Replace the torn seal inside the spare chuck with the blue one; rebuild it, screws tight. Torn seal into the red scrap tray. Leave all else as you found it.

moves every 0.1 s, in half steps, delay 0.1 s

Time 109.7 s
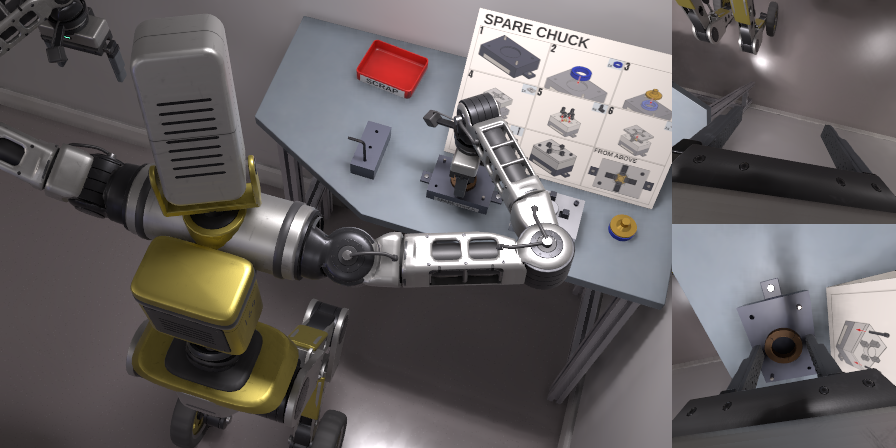C562 R557842456500600500533500594054e576785387 L383795488500600500405500531110e332759442

R500500500500500500460
R500500500500500500490
R500500500500500500490
R500500500500500500490
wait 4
R500480500
R498458504
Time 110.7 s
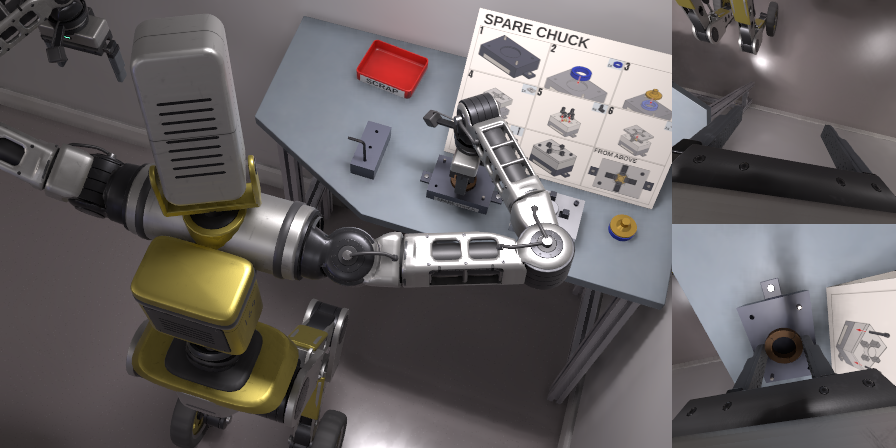C562 R557840456500600500533500594049e576785387 L384795488500600500405500531110e332759442

R483446520e498472521
R467446541
R447464567
R432484586
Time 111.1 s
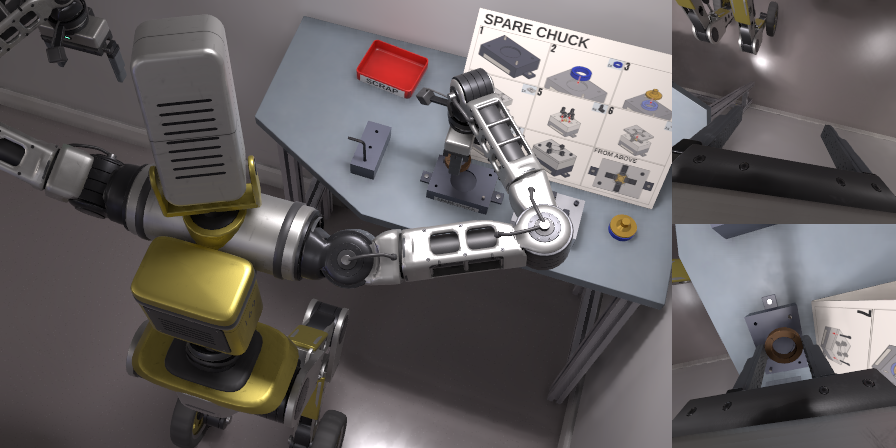C562 R552830463500600500533500594049e576780392 L383795488500600500405500531110e332759442

R427494597
R429494601e459468609
R438494605
R447492610
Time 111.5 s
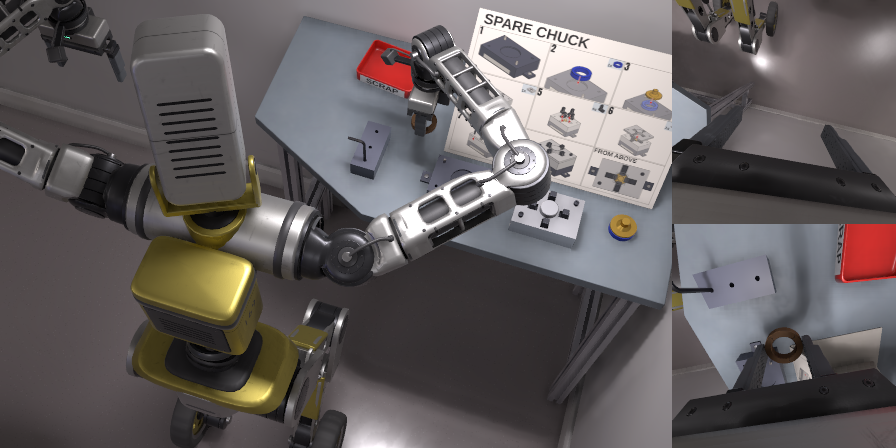C562 R536828484500600499533501594049e569772417 L383795488500600500405500531110e332759442

R459494614
R467494616
R475494609
R481494601
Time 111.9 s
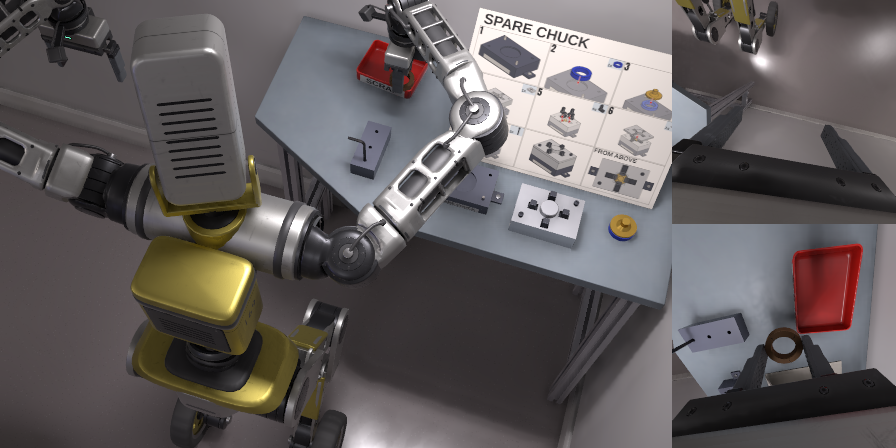C562 R527827509500600499533501594049e554771439 L384795488500600500405500531110e332759442

R488506588
R491524574
R495536552
R499540524
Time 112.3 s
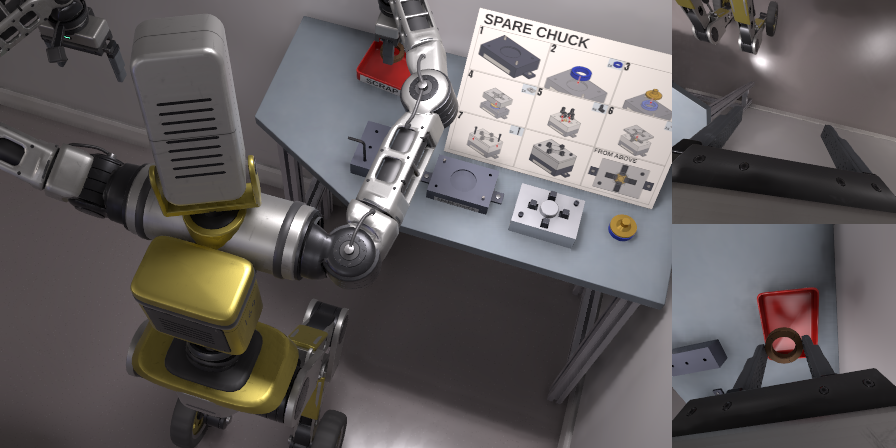C562 R523831528500600499533501594049e532778457 L383795488500600500405500531110e332759442

R503530506
R504514500
hold
hold
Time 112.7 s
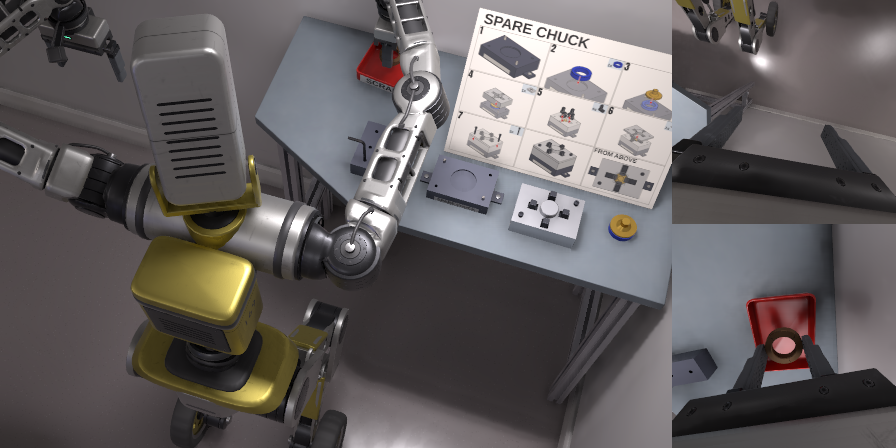C562 R524835529500600500533500594049e532780457 L383795488500600500405500531110e332759442

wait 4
R501500498
hold
hold
hold
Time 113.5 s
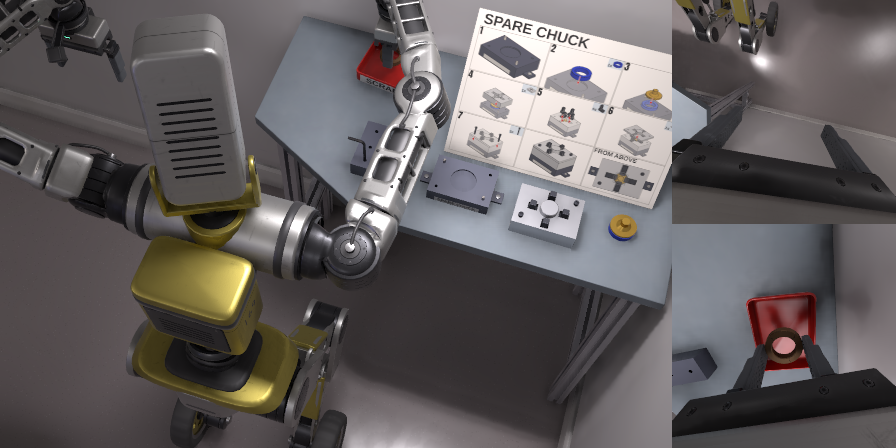C562 R524835529500600500533500594049e533780457 L384795488500600500405500531110e332759442

R502516501
R502532501
R500542500
R500542500
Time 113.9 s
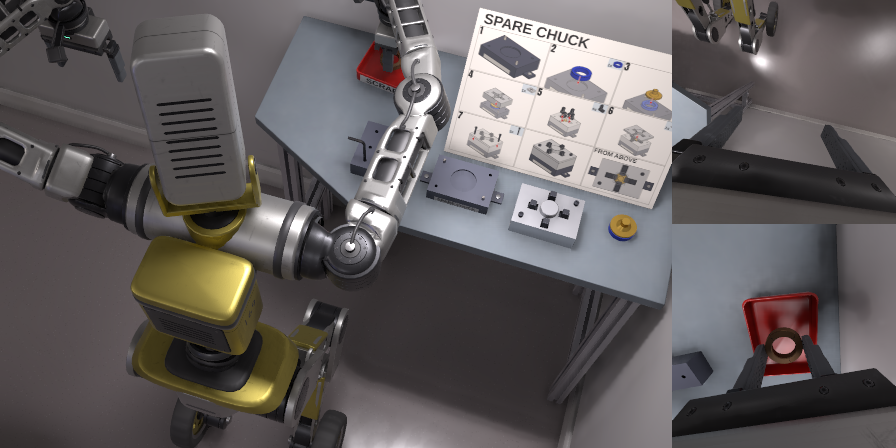C562 R524841529500600500533500594049e533783457 L384795488500600500405500531110e332759442

R500534500
R500526500
R500516500
R500512500
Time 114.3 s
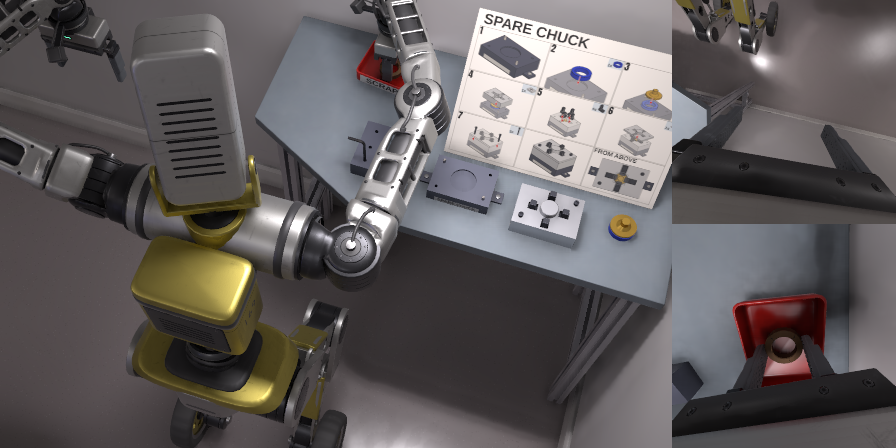C562 R524847529500600500533500594049e533786457 L383795488500600500405500531110e332759442

hold
R500502500
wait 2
R500502500500500500514
R500502500500500500509
